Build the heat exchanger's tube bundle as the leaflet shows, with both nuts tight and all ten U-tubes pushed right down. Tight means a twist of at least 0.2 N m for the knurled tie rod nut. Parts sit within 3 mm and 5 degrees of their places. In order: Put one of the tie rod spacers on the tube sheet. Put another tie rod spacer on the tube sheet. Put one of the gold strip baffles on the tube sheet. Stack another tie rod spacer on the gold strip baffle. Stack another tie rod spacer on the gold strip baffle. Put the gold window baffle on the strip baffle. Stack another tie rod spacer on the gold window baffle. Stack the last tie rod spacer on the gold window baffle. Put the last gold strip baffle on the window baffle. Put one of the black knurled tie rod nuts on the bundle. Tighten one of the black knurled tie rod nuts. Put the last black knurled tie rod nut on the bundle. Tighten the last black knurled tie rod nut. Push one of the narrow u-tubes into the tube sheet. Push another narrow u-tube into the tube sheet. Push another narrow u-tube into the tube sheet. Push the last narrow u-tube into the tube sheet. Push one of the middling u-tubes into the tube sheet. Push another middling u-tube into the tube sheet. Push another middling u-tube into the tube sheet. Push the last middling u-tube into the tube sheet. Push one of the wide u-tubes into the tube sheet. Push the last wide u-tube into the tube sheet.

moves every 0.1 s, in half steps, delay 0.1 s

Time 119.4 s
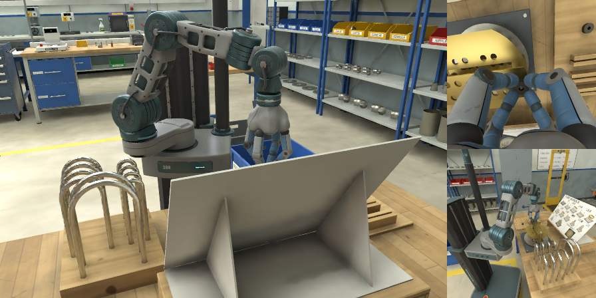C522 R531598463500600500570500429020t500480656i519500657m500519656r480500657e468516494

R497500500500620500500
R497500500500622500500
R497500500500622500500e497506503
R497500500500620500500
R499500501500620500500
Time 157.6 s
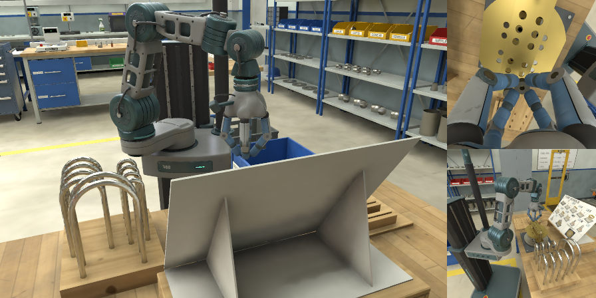C522 R511588459501600500502500600019t500481657i520500657m500520657r482500657e450510499

R388520446499452501500
R408518457499462501500
R435512470499474501500
R467506484499486501500
hold
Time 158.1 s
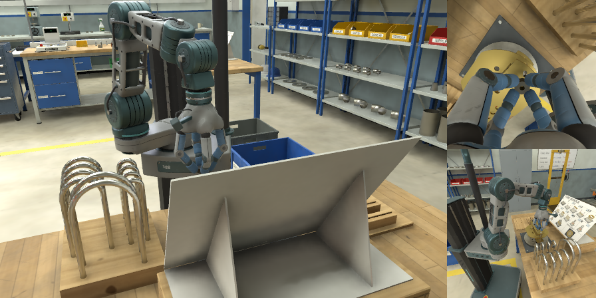C522 R487592447500600500468500595019t500481657i520500657m500520657r482500657e442509501

Rt500511495m500480489
hold
R500500500
R501504499500498500500
R503512500500490500500
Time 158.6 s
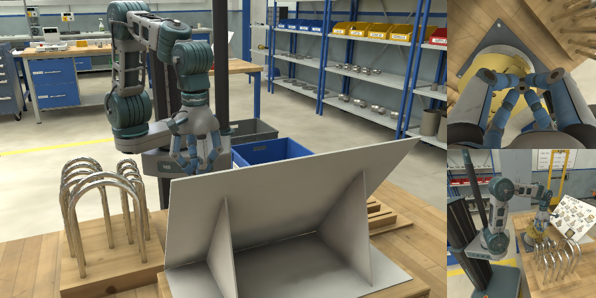C522 R487593447500600500467500594019t500481657i520500657m500520657r482500657e442509501

R503516500500486500500
R501516499500484500500
R500516500500488500500
R500518500
R500514500
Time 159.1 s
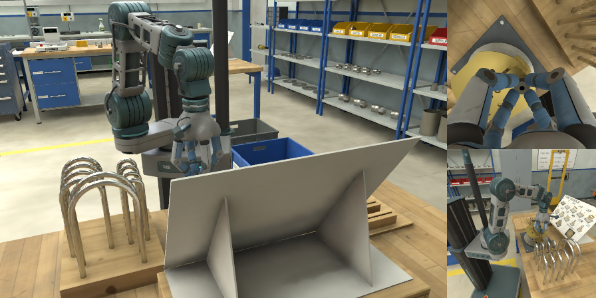C522 R487597447500600500456500590019t500481657i520500657m500520657r482500657e443510500

hold
hold
R500502500500550500500
R499502499500598500500
R499502499500620500500e499506499
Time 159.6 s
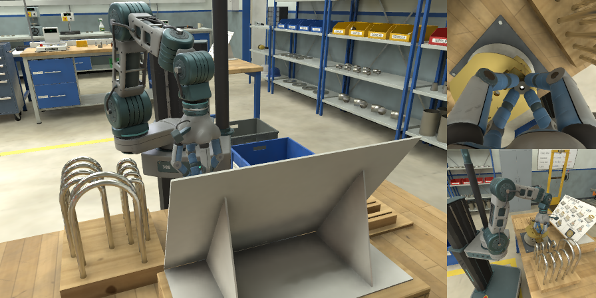C522 R487598447500600500479500598019t500481657i520500657m500519657r482500657e443510499

R500502500500624500500
R499502501500624500500
R500502500500622500500
R499502501500622500500
R499502501501622499500
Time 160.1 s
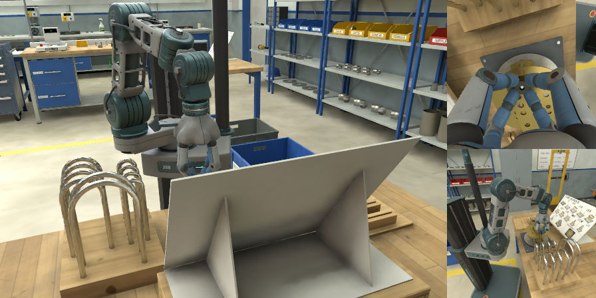C522 R487598447500600499578501562019t500481657i520500657m500519657r482500657e443510500

R500502500501620499500
R501502501500620500500
R501502501500622500500
R501502501500622500500
R501502501501620499500e497508497
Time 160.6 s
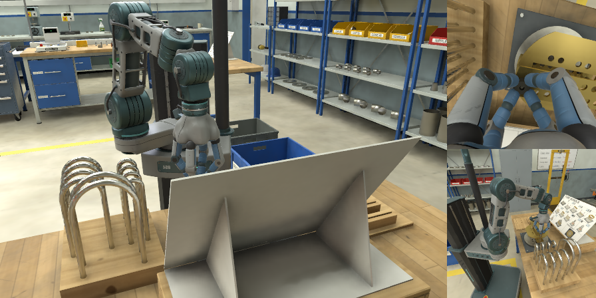C522 R487598447500600499590500457019t500481657i520500657m500519657r482500657e443509500

R501502501501620499500
R501502501500620500500
R503502500500622500500
R501502499500622500500
R501502499499620499500
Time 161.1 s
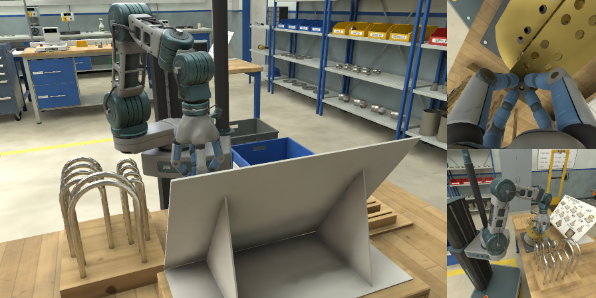C522 R486598447499600500501500400019t500481657i520500657m500519657r482500657e443510499

R501502499499620499500
R501502499499622499500i481499491r521499489
R500502497500622500500i481499491r520499489
R500500497500622500500i481499490r520499489
R500502497499622499500i481499490r520499489
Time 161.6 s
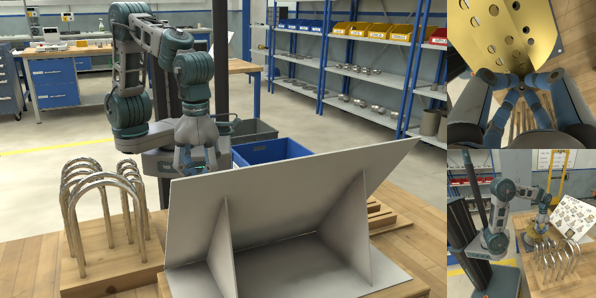C522 R487598447499600500411499455019t500481657i520500657m500519657r482500657e443510499

R500502497499622499500i481499490r521499489e496506501
R497500497499622499500i481499490r521499489
R497500497500614500500i481499490r521499489
R497502497500572500500i481498490r521499489
R497500497500528500500i481498490r521498489
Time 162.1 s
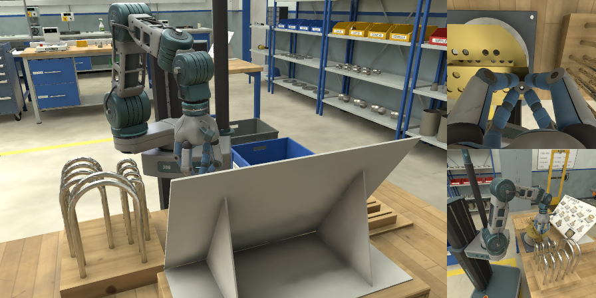C522 R487598447500600500417500555019t500481657i520500657m500519657r482500657e443510499

Ri481498490r521498489
Ri481498490r521498489
Ri481498490r521498489
Rt500506498i490499496m500490496r511499495
Rt500501500i499500500m500501500r501500500
R497498497500472500500t500498500i502500500m500502500r498500500
R497500497500426500500t500496500i504500500m500504500r496500500
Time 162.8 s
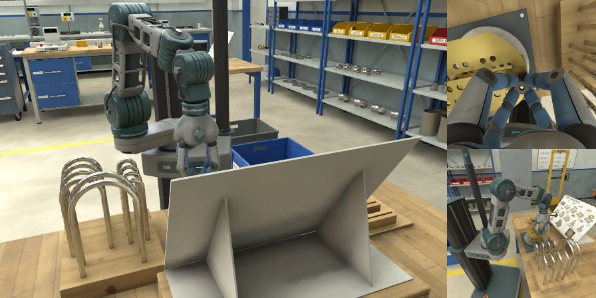C522 R487598447500600500420500560021t500480657i521500657m500520657r481500658e443510499

R499500499500390500500t500496499i504500499m500504499r496500499
R500500500500378500500r498500499
R500500500500378500500i501500500m500501500r497500500
R500500500500378500500t500499501m500501501r498500500
R500500500500378500500t500499501i501500501
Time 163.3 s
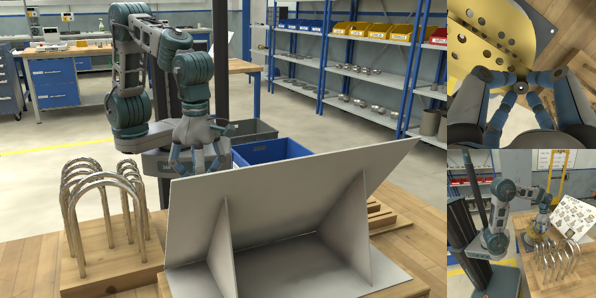C522 R487598447500600500407500463030t500475657i525500657m500525657r475500658e443510499

R500500500500380500500
R500500500500380500500
R500500500500378500500
R500500500500378500500
R500500500500380500500
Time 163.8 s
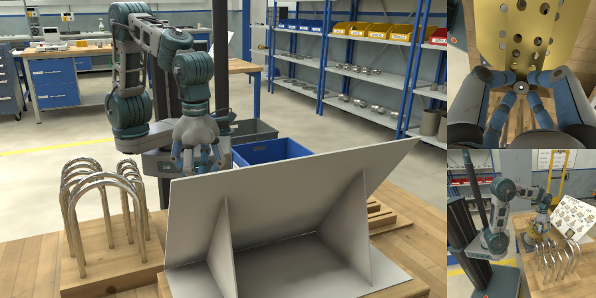C522 R487598447500600500482500402032t500475658i526500658m500526658r474500658e443510499

R500500500500380500500
R500500500500378500500e497506500
R500500500500378500500
R499500501500380500500
R500500500500380500500
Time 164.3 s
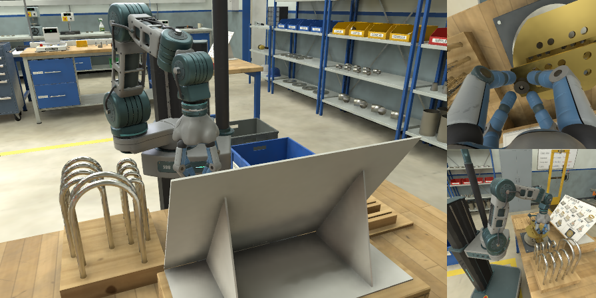C522 R487598447500600500580500441032t500475658i526500658m500526658r474500658e443510499

R500500500499378501500
R500500500499378501500
R500500500500380500500
R500500500500380500500
R500500500500380500500
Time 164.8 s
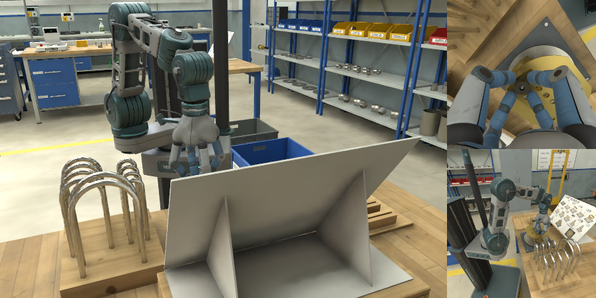C522 R487598447500600500583500555032t500475658i526500658m500526658r474500658e443510499

R500498500499378501500
R500500500499378501500
R501500501500378500500
R500500500500380500500
R500500500500406500500
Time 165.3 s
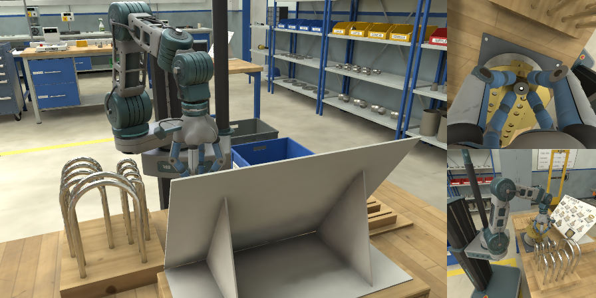C522 R487598447500600500486500599032t500475658i526500658m500526658r474500658e443510499

R500500500500454500500e496508501
R500500500500488500500
hold
hold
hold
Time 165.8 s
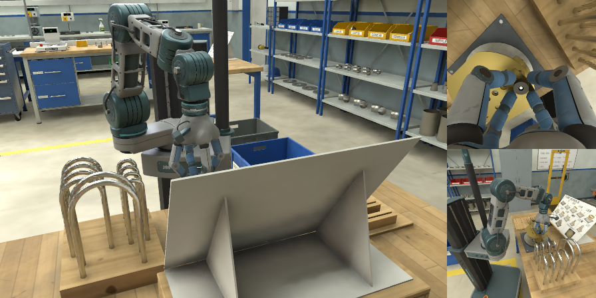C522 R487598447500600500456500590032t500475658i526500658m500526658r474500658e443511499

hold
Rt500505500i494500500m500494500r505500500
R500498500
Rt500506500i494500500m500494500r505500500
Rt500506500i494500500m500494500r506500500
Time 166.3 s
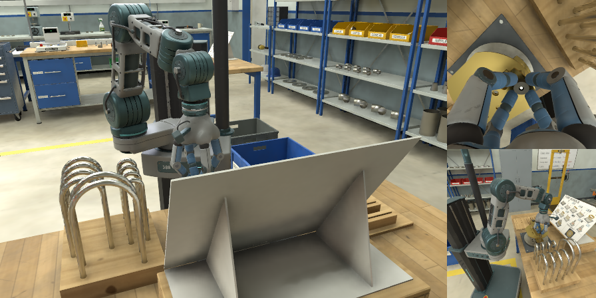C522 R487598447500600500456500590023t500479658i521500658m500521658r478500658e443511500

Rt500501499i498500499m500497499r502500499
Rt500505497i491500496m500490495r509500496
Rt500510494i484500491m500483490r516500491
Rt500514493i480500489m500479488r521500489
hold
Rt500512494r519500490
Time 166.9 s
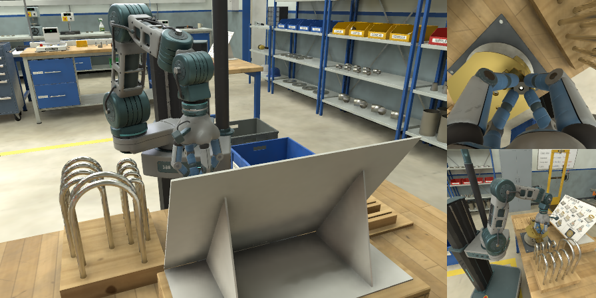C522 R487598447500600500456500590020t500481657i519500657m500519658r480500657e443511499

R500498500500526500500
R500500500500574500500
R500500500500608500500
R500500500500620500500
R500500500500622500500
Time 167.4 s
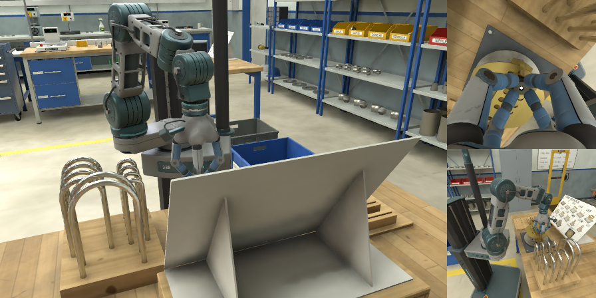C522 R487598447500600500512500599019t500481657i519500657m500519657r480500657e443510499

R500500500500622500500
R500500500500620500500
R500500500500620500500
R499500499500622500500
R499500499500622500500
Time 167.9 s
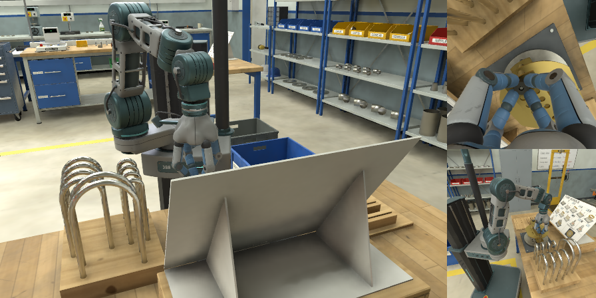C522 R487598447500600500594500533019t500481657i519500657m500519657r480500657e443510500

R499500499500622500500
R499500499500622500500e499506499
R499500499500622500500
R499500499500622500500
R499500499501622499500
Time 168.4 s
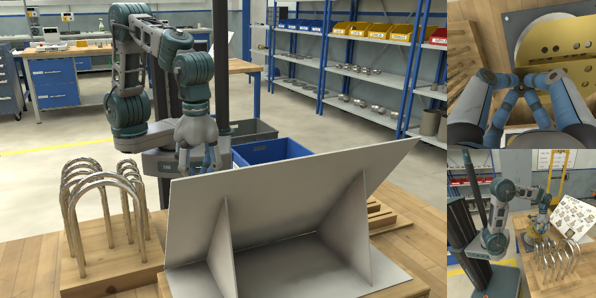C522 R487598447500600499571500430019t500481657i519500657m500519657r480500657e443510500

R497500500501622499500
R497500500500620500500
R497500500500620500500
R497500500500622500500
R497500500500622500500
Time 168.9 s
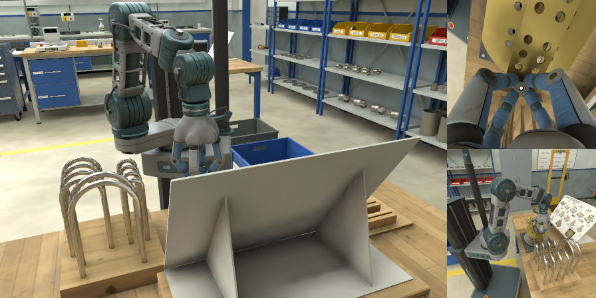C522 R487598447500600500468500405019t500481657i519500657m500519657r480500657e443510499

R497500500500622500500
R497500500500622500500e496506501
R497500500500622500500
R499500501500620500500
R499500501500620500500
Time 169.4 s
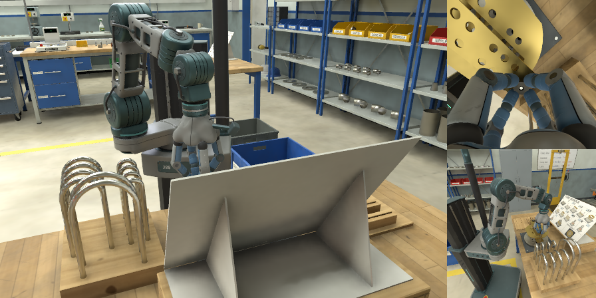C522 R487598447500600500403500476019t500481657i519500657m500519657r480500657e443510499

R499500501500622500500
R499500501500596500500
R500500500500548500500
hold
hold
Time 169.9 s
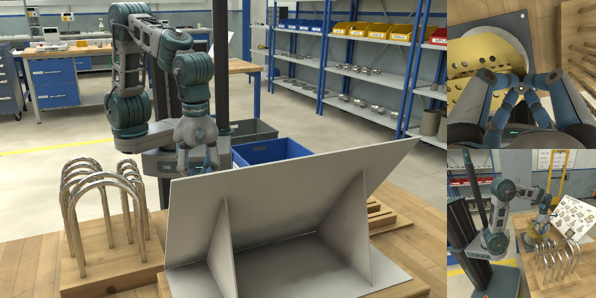C522 R487598447500600500420500560019t500481657i519500657m500519657r480500657e443510499

hold
R500498500t500506497i490500495m500490495r510500495
R500496500500492500500t500499500i499500500m500499500r499500500
R500498500500450500500t500498500i502500500m500502500r498500500
R500498500500404500500t500496500i504500500m500504500r496500500
R500500500500382500500t500496499i504500499m500504499r496500499
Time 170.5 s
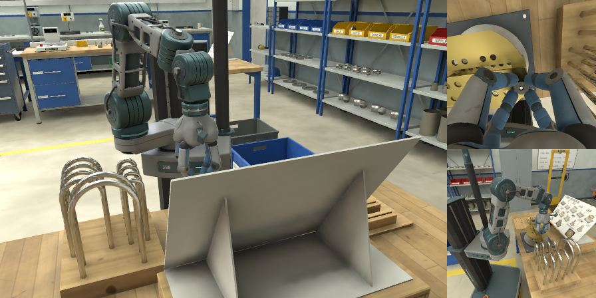C522 R487598447500600500412500547023t500479657i520500658m500521658r478500658e443510499

R500500500500380500500t500497500r497500500
R500500500500380500500i503500500m500502500
R500500500500378500500m500502500
R500500500500378500500t500499500
R500500500500380500500m500501500
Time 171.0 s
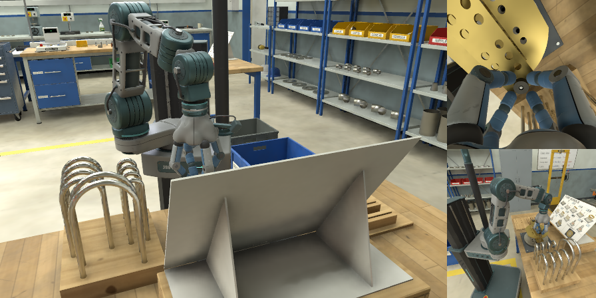C522 R487598447500600500418500443031t500475657i525500657m500525657r474500657e443510499

R499500501500380500500e497506500
R500500500500378500500
R499500501500378500500
R501500499500380500500
R500500500500380500500
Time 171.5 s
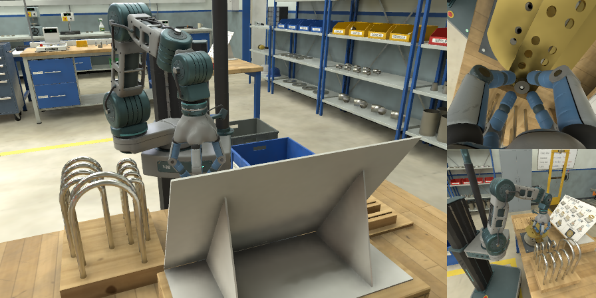C522 R487598447500600500526500403033t500474657i525500657m500526657r474500658e443510500

R500500500499378501500
R500500500499378501500
R500500500501380501500
R500500500501380501500
R500500500500378500500
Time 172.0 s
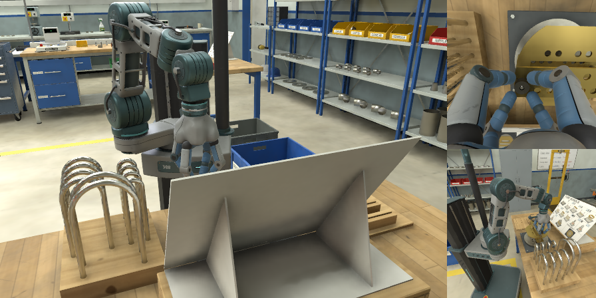C522 R486598447500600500595500470033t500474657i525500657m500526657r474500658e443510499

R501498501500378500500
R500498500500380500500
R500500500500380500500
R500500500500378500500e497504503
R500500500499378499500
